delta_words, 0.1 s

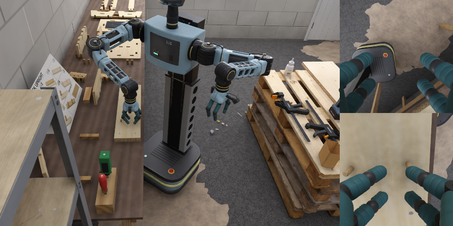R -164 1044 1164, 1 100 0, 100 -1 0, 21, tips 19 -19 131, 19 18 129, -19 18 132, -19 -19 131. L 256 825 991, 0 100 0, -68 0 -73, 54, tips 19 35 131, 19 -35 131, -19 -35 131, -19 35 131. Base. Camera 1105, 3 65 76, 100 -5 0

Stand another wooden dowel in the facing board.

R left 2 down 9 tipleft 1 open 1t500500500i500501503m500500500r500501500 L left 1 near 1 tipaway 0 open 1t500500500i500500500m500499500r500500500 B500500500
